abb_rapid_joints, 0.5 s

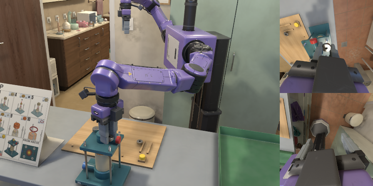R joints 159 56 57 116 89 126 -171, 360 -224 399, 0 0 -100, 0 -100 0, 94. L joints 85 66 113 51 -57 -128 162, 520 620 215, 0 0 -100, 74 67 0, 26. Torso joints 794. Base. Camera 552 1303 676, -17 -90 -41, -98 18 3
T_ROB_R: MoveAbsJ [159.5,56.1,57.5,116.3,89.1,125.7,-170.8], vmax, fine, tool0;
T_ROB_R: g_MoveTo 94.0;
T_ROB_L: MoveAbsJ [84.7,66.0,112.7,51.5,-56.9,-128.4,161.7], vmax, fine, tool0;
T_ROB_L: g_MoveTo 26.4;
Set_torso [794.3];
Set_base [0.0,0.0,0.0];

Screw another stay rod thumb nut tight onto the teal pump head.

T_ROB_L: MoveAbsJ [82.6,67.0,111.9,52.9,-57.9,-124.5,159.9], vmax, fine, tool0;
T_ROB_L: g_MoveTo 16.6;
